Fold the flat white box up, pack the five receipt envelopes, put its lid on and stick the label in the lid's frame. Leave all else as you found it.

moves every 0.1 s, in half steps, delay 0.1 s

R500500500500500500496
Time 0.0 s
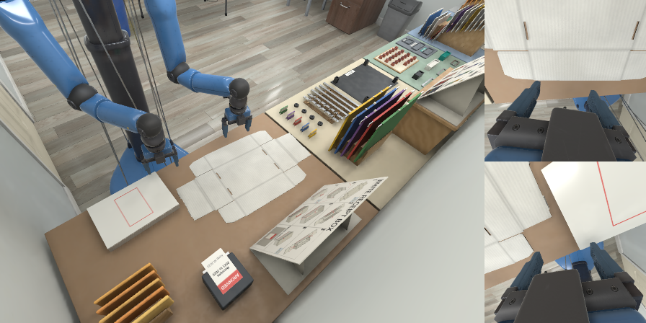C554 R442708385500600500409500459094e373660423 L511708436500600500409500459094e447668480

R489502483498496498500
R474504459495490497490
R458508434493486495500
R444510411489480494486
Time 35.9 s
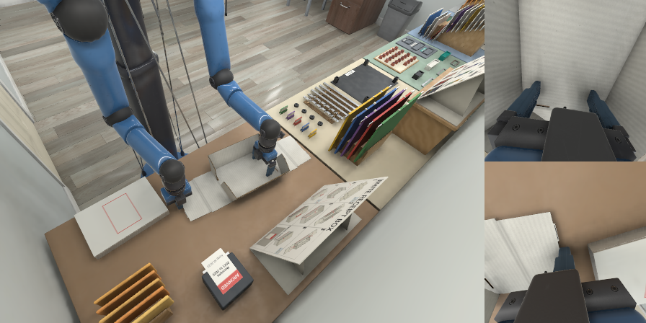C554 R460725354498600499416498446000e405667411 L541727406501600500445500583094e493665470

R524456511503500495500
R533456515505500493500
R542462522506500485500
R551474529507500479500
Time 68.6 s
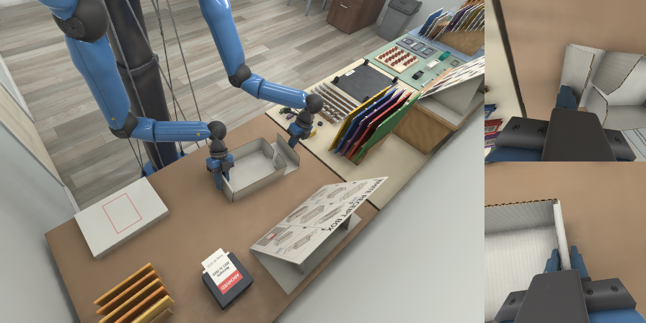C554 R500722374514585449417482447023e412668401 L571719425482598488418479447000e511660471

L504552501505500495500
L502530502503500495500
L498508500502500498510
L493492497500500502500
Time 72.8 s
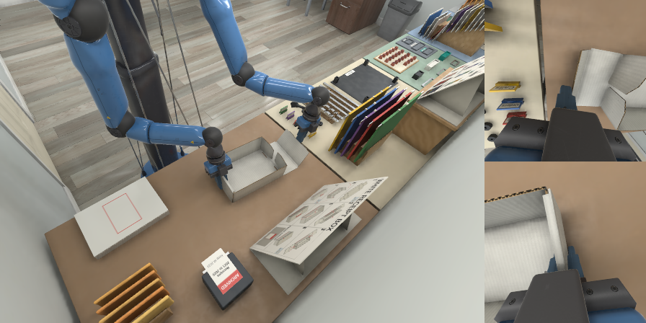C554 R500725378519594473416501445014e410668402 L579713431489599489417485447000e513660472

L450510465496500511500
L470530478499500506500
L493550493505500503500
L506556501506500499500
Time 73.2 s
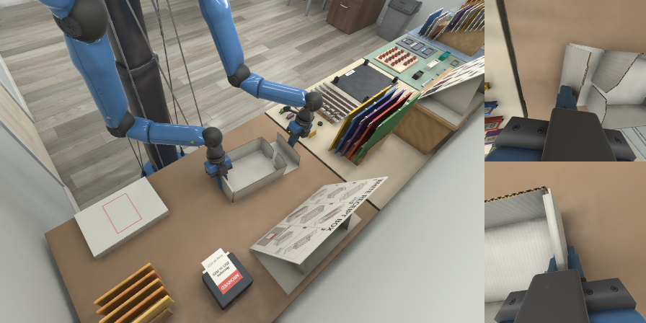C554 R500725378519594473416501445014e410668402 L570717426483598487418479447000e511661471

L506552501505500495500
L502530500503500495500
L495506497
L493490495500500502500
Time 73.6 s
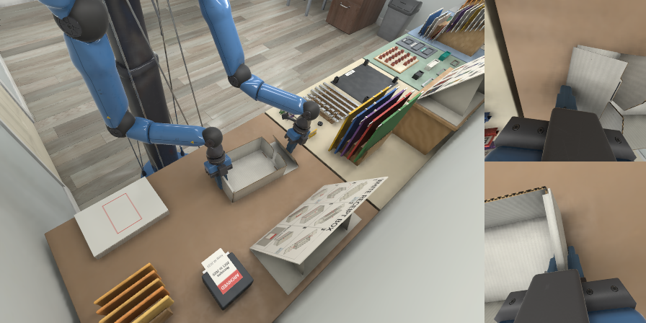C554 R500725378519594473416501445014e410668402 L571725426485598490417482446000e510661471

L491476493499500504500
L484464488497500507500
L475454483495500507500
L471452480491502505500
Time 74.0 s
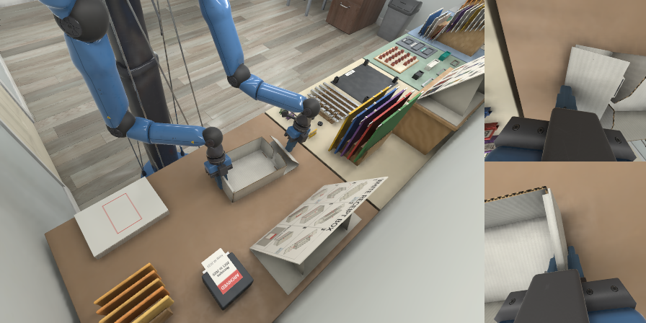C554 R500725378518594473416500445014e410668402 L570720425484598489418480446000e510661471

L466458475488502502500
L464462473488500500500
L461466471490500499500
L459474472490500501500
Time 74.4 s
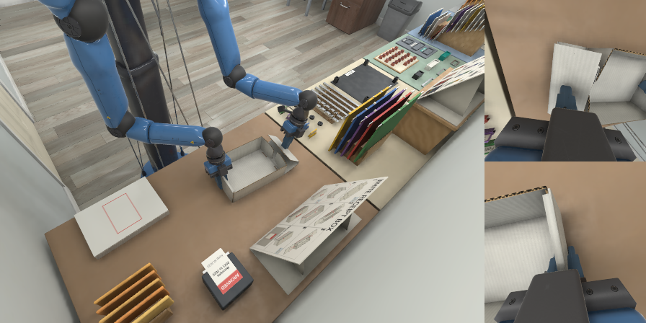C554 R500725378519594473416501445014e410668402 L562709420483597481418475449000e504663473

L468480474492500501510
L510490502
L557500532498500502524
L577516545501500504500
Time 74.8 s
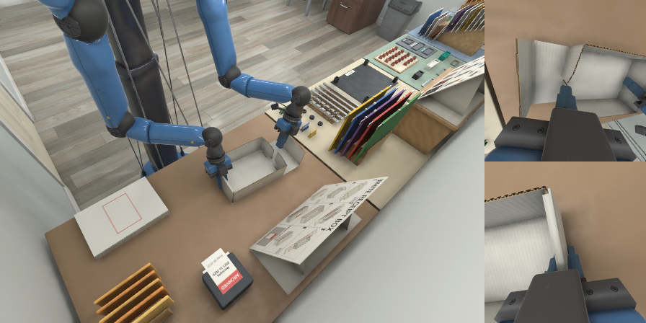C554 R500725378519594473416501445014e410668402 L558705418483596477418473450000e502664473

L574528546503500506518
L560530538505500507500
L545526528507500505500
L526516512
